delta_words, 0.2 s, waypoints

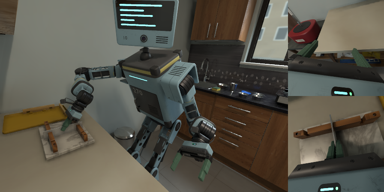R -426 446 678, -47 78 -40, -65 -1 76, 4. L 185 410 393, -56 41 -72, -58 42 69, 110. Base. Camera 1300, 2 31 95, 100 -7 0

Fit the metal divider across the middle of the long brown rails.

R right 0 open 25 L right 0 B500500500
